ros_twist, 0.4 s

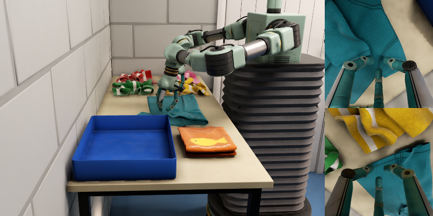R 467 -163 50, 17 1 -98, -53 84 -8, 27, tips 0 -22 147, 19 11 147, -19 11 147. L 535 155 51, 21 1 -98, 43 90 10, 26, tips 0 21 147, 18 -11 146, -18 -11 147. Base. Camera 619 1540 506, -6 -95 -31, -100 6 1

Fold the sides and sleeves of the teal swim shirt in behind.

right_twist: {linear: {x: 0.025, y: 0.002, z: 0.014}, angular: {x: -0.02, y: 0.04, z: 0.14}}
right_gripper: {position: 0.027}
right_thumb: {thumb_x: 0.000, thumb_y: 0.000, thumb_z: 0.000}
right_index: {index_x: 0.000, index_y: 0.000, index_z: 0.000}
right_middle: {middle_x: 0.000, middle_y: 0.000, middle_z: 0.000}
left_twist: {linear: {x: -0.029, y: -0.003, z: 0.016}, angular: {x: 0.03, y: 0.05, z: -0.31}}
left_gripper: {position: 0.069}
left_thumb: {thumb_x: 0.000, thumb_y: 0.062, thumb_z: 0.000}
left_index: {index_x: 0.055, index_y: -0.031, index_z: 0.000}
left_middle: {middle_x: -0.054, middle_y: -0.031, middle_z: 0.000}
cmd_vel: {linear: {x: 0.000, y: 0.000}, angular: {z: 0.000}}
